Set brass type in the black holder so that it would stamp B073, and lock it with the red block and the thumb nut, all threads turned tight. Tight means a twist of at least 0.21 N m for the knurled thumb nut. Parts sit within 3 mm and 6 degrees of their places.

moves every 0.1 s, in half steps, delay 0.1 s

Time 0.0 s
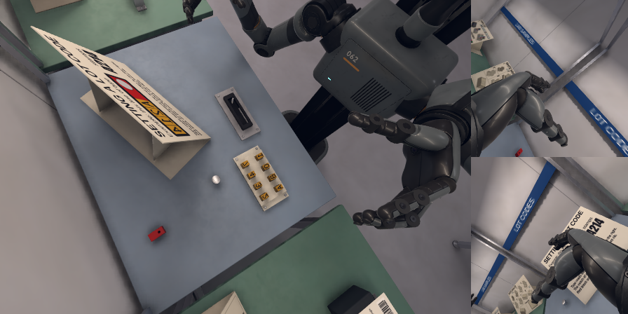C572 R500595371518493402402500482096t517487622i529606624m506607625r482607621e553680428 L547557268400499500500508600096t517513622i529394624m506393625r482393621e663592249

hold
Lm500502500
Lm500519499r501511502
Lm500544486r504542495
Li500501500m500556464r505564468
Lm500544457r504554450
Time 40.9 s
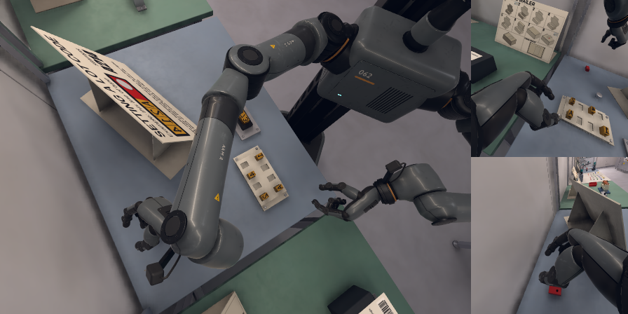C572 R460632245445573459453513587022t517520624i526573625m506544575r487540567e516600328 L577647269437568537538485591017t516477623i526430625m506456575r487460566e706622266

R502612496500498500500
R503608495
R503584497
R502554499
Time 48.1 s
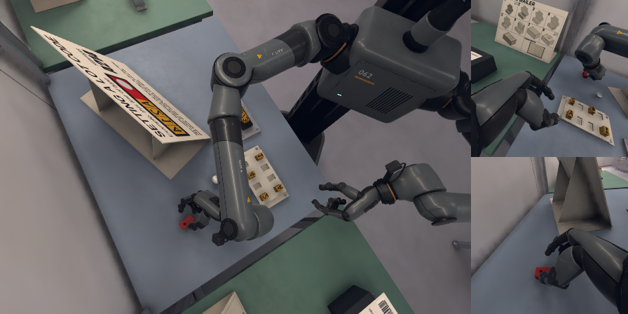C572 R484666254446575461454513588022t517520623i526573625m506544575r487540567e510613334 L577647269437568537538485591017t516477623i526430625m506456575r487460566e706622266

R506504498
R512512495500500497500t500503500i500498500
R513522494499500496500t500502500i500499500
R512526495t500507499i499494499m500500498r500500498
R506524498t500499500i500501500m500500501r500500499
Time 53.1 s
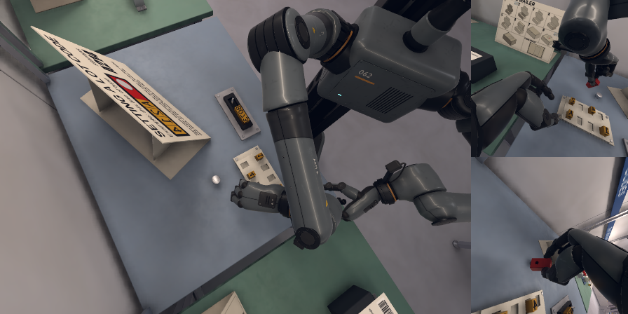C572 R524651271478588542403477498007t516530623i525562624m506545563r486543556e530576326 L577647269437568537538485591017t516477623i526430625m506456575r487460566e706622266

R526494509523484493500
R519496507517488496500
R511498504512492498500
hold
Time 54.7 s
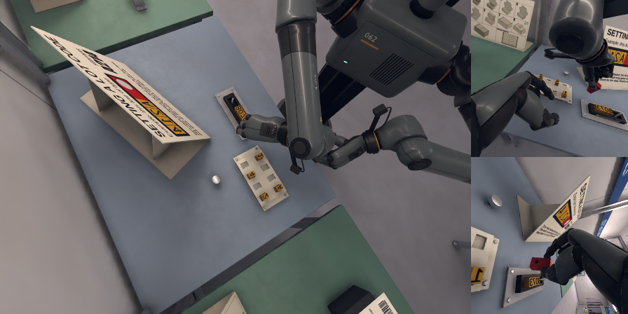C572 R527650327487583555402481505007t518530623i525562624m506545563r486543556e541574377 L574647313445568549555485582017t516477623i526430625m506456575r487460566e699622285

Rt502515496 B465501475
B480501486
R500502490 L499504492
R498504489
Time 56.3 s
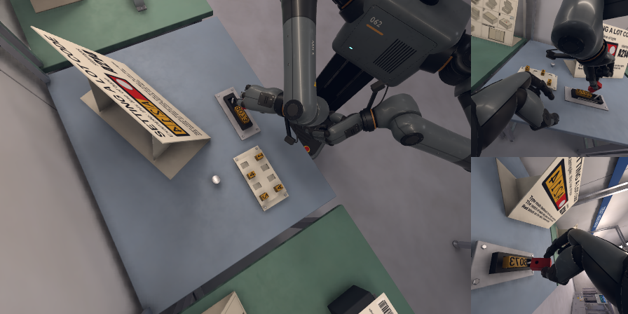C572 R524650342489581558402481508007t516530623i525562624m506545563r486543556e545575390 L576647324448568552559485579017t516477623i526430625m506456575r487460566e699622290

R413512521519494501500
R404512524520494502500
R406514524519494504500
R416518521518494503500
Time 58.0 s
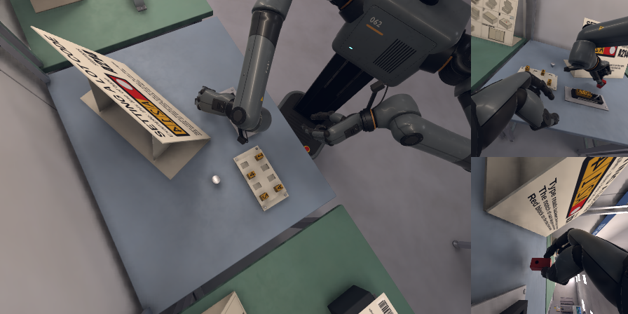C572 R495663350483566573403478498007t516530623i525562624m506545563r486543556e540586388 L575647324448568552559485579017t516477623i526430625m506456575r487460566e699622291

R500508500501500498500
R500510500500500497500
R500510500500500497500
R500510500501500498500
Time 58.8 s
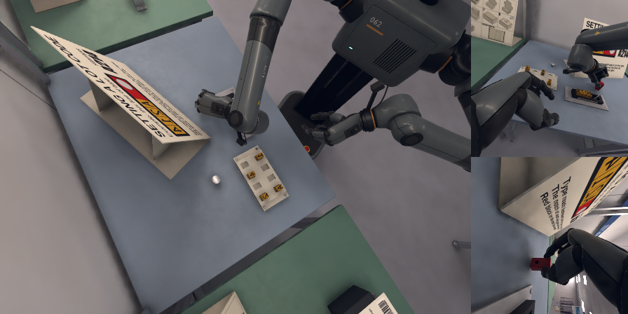C572 R494667350485566574402480497007t516530623i525562624m506545563r486543556e539589386 L575647324448568552559485579017t516477623i526430625m506456575r487460566e699622290

R500508500
R500506500
R500500500
hold
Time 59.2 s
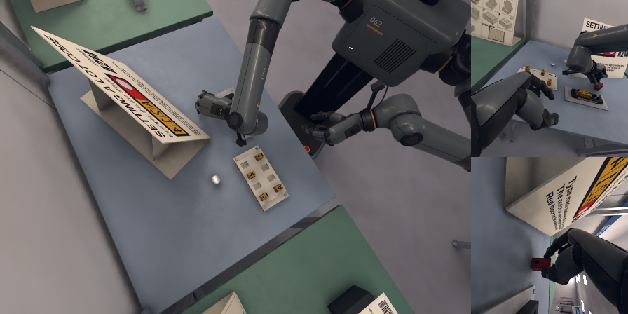C572 R494669350485566574402480498007t516530623i525562624m506545563r486543556e539589386 L576647324448568552559485579017t516477623i526430625m506456575r487460566e699622290

R500500500
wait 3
Rt503511497i499491497
Rt501503499i500497499
Rt500499500i500501500
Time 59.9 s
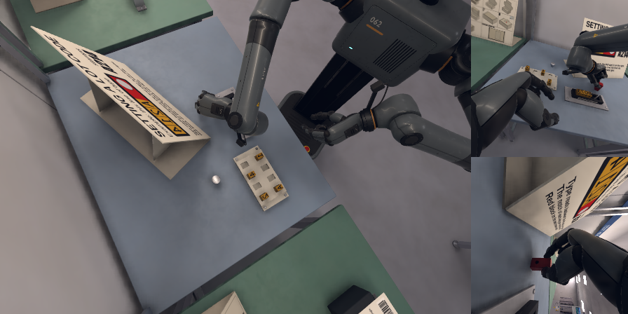C572 R494668350485566574402480497007t516530623i525562624m506545563r486543556e539589386 L575647324448568552559485579017t516477623i526430625m506456575r487460566e699622290

Rt500498500i500501500
Rt500498500i500502500
Rt500498500i500502500
Rt500494500i500506500m500499502r500499502
Rt501495500m500499506r500499505
Rm500498507r500499506
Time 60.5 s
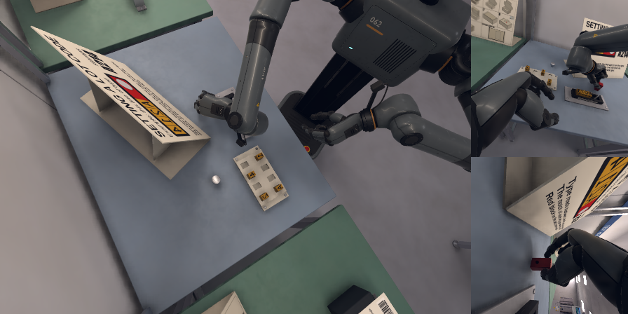C572 R494668350485566574402480497015t516525623i525568625m506544564r486543557e539589386 L575647324448568552559485579017t516477623i526430625m506456575r487460566e699622291

Rt501498500m500499507r500499505
R500498500498500499500t500497500i500503500m500500506r500499505
R500498500494500498500t500495500i500504500r500499504
R500496503487500498500m500501503r500499504
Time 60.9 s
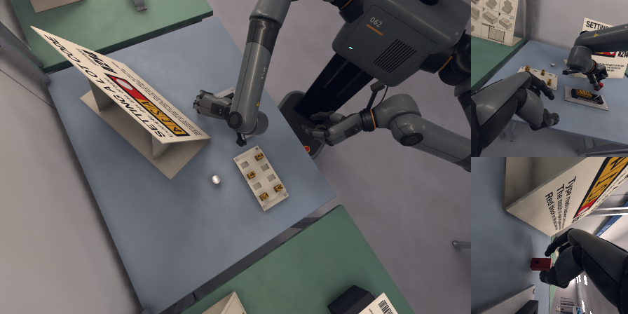C572 R494668349485567573402481498021t517521623i526572625m506543573r487541565e539589387 L575647324448568552559485579017t516477623i526430625m506456575r487460566e699622291

R498494506476500495500
R499492509467500494500
R497492510465500494500
R499492509465500494500
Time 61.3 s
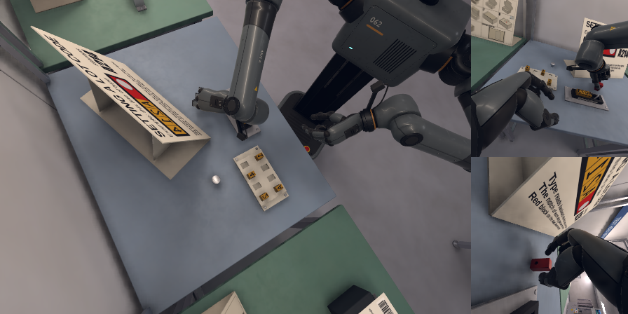C572 R494667350488580559401484501025t517518623i526574625m506544575r487540567e536585394 L575647324448568552559485579017t516477623i526430625m506456575r487460566e699622291

R499492509463500493500
R499494509463500493500
R499496509464500492500
R499498509464500492500t500501500
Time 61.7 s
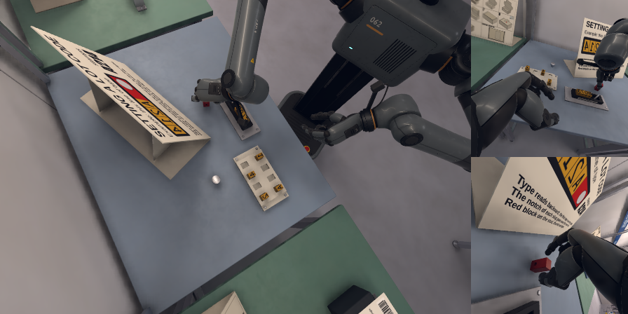C572 R494666351492594533401490505025t517518623i526574625m506544575r487540567e532581412 L575647324448568552559485579017t516477623i526430625m506456575r487460566e699622291

R500498510465502494500t501506500i500496500m500500499r500500499
R500500510465502494500t500501500i500501500m500499500r500499500
R499502509463500493500t500506499i499495499m500500499r500500499
R499504509463500493500t500498500i500501500m500500501r500500501
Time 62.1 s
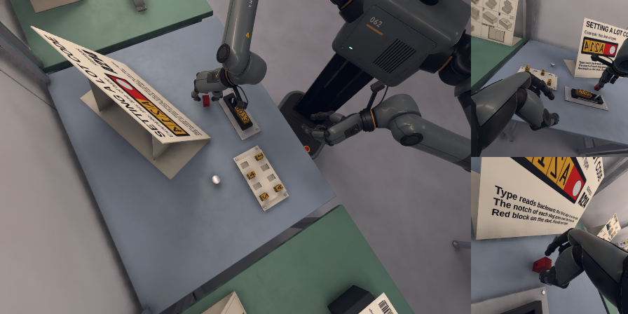C572 R494666352497600507400496507021t517521623i526573625m506544575r487540566e530582427 L576647324448568552559485579017t516477623i526430625m506456575r487460566e699622291

R499506509463500493500
R500508510463500493500
R501508508464500492500
R500508507465500494500
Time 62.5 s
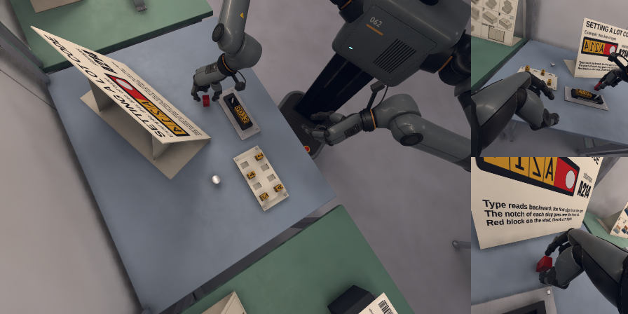C572 R494667353502598480400504508022t517520623i526573625m506544575r487540567e531586442 L575647324448568552559485579017t516477623i526430625m506456575r487460566e699622291

R499508509465500494500
R499508509463500493500
R500508510463500493500
R501508508463500493500
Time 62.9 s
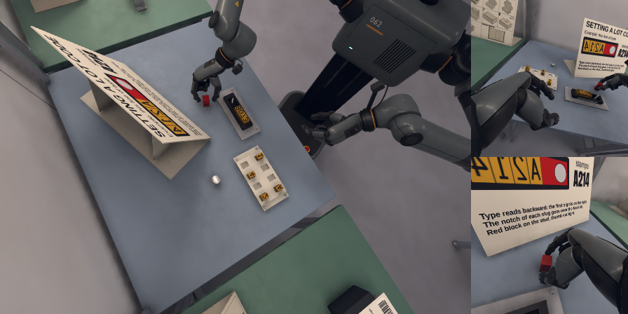C572 R494668354506589454401510506022t517520623i526573625m506544575r487540567e533590454 L575647324448568552559485579017t516477623i526430625m506456575r487460566e699622291

R500508507463500493500
R500508507463500493500
R500510507465500494500
R500510507467500494500
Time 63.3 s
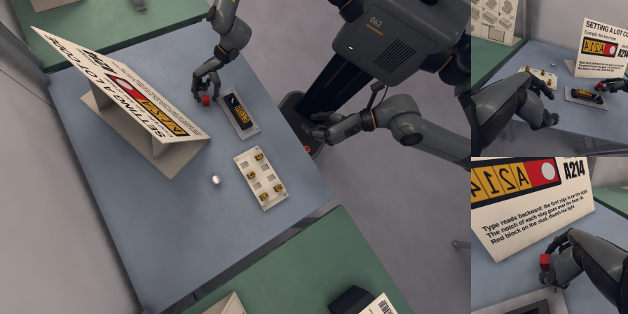C572 R494670354510573432401516503022t517520623i526573625m506544575r487540567e536594462 L575647324448568552559485579017t516477623i526430625m506456575r487460566e699622291

R498508506475500494500
R499504504482500497500
hold
hold
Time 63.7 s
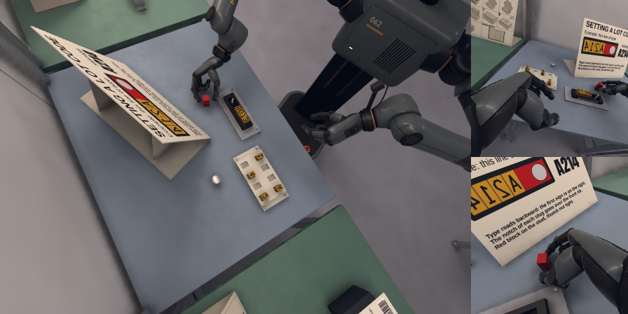C572 R494670355511563423402518501022t517520623i526573625m506544575r487540567e538595464 L575647324448568552559485579017t516477623i526430625m506456575r487460566e699622291

hold
R499502502500504500500t500503500i500498500
R498502503500506500500t500502500m500500499r500500499
R498502503t500507499i499493499m500500498r500500498
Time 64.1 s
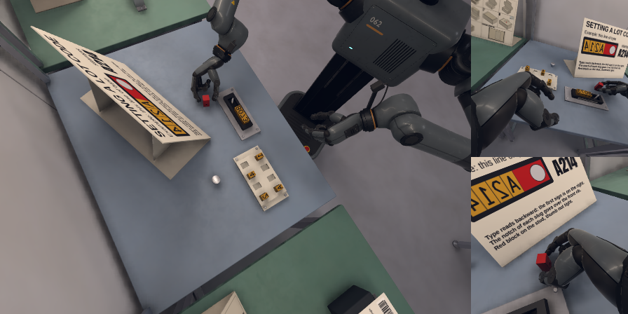C572 R493670355510563423402518503020t517521623i526572625m506544575r487540567e538595464 L575647324448568552559485579017t516477623i526430625m506456575r487460566e699622291

R498502503499504502500t500499500i500501500m500500499r500500499
Rt500505499i500495499
Rt500499501i500501501m500500501r500500501
Rt500503500i500496500
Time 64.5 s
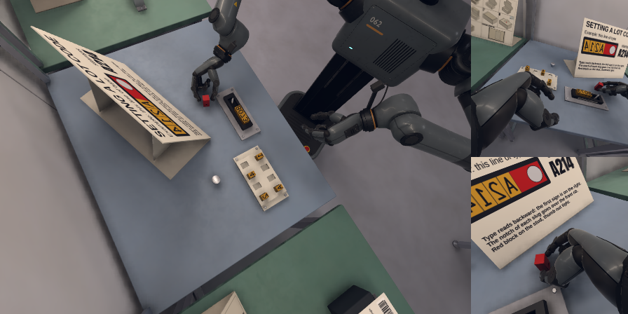C572 R493671356508563422402518504016t517524623i526569624m506544574r487540566e538595464 L575647324448568552559485579017t516477623i526430625m506456575r487460566e699622291

Rt500499501i500501501
Rt500505500i500495500
Rt500510500i499490500
Rt500507500i500493500
Rt500504499i500495498m500500499r500500499
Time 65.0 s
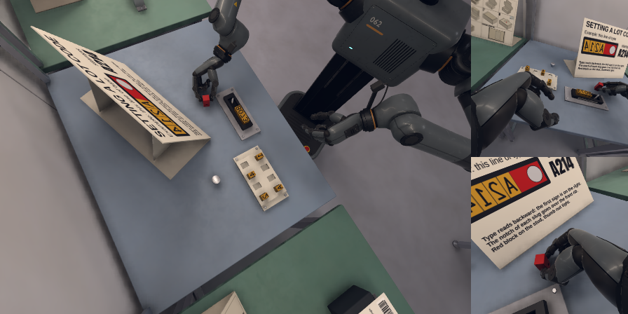C572 R493671356508563422402518504008t517529624i525563625m506544575r487540567e538595464 L575647324448568552559485579017t516477623i526430625m506456575r487460566e699622291

Rt501509497i499490496m500500497r500500497
Rt502514495i499486494
Rm500500497r500500497
Rt502515496i499486495m500500497r500500497
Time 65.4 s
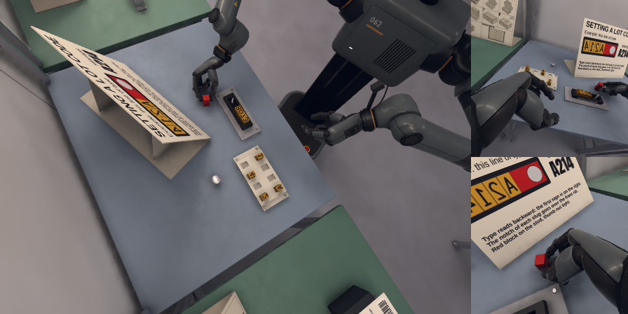C572 R493671356508563422402518504007t516530623i525562624m506544572r487540564e538595464 L575647324448568552559485579017t516477623i526430625m506456575r487460566e699622291

Rt502514496m500500497r500500497
Rm500500497r500500497
R500500500502500501500t503514496m500500497r500500497
R500494500504500501500
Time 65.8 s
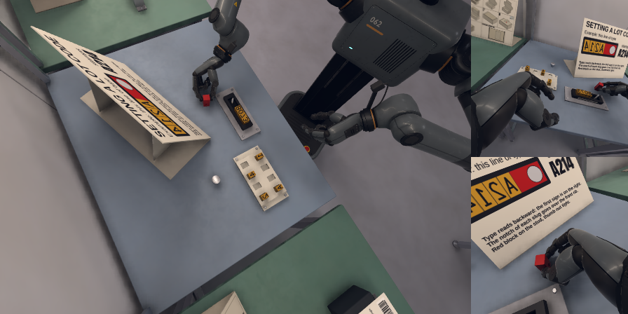C572 R493671356508563423402518505007t516530623i525562624m506544568r487540560e538595464 L575647324448568552559485579017t516477623i526430625m506456575r487460566e699622291

R500488500509500501500m500500497r500501497
R500480497518498506500
R501476496527496510500
R501474496533494512500m500501498r500501499
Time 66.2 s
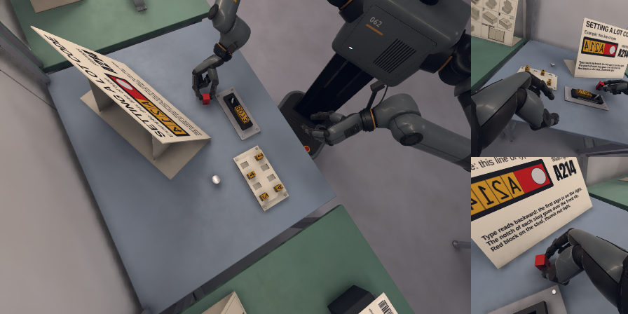C572 R493668356506570429401514505007t516530623i525562624m506544565r487541557e538595464 L575647324448568552559485579017t516477623i526430625m506456575r487460566e699622291

R501474496536494511500
R501474496535494510500
R501476496533494512500
R501476496533494512500
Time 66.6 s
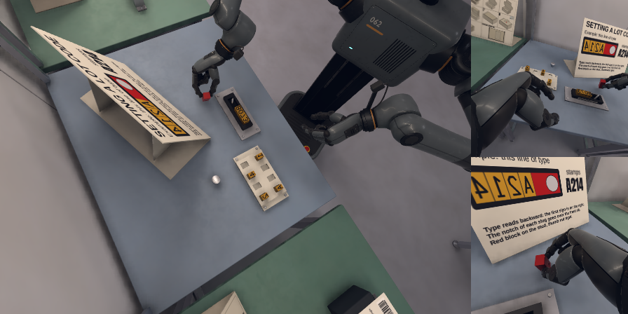C572 R493664356503586450400505503007t516530623i525562624m506545564r487542557e536593461 L575647324448568552559485579017t516477623i526430625m506456575r487460566e699622291

R502474494535494510500
R503476492536496511500
R505478493535496513500
R510482493535494513500
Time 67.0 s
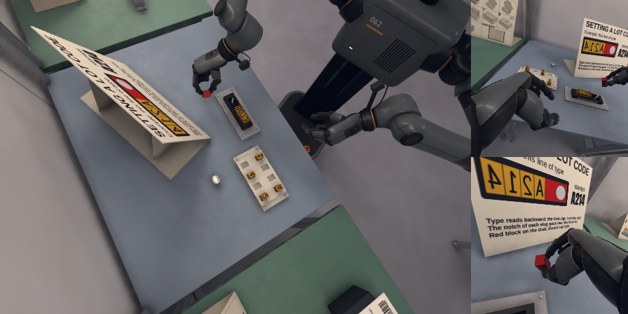C572 R493659355496596473400496499007t516530623i525562624m506545564r487542557e533589454 L575647324448568552559485579017t516477623i526430625m506456575r487460566e699622291

R519488491536494511500
R527492490535494510500
R533496489533496512500t505515496r500501500
R538500488535496513500
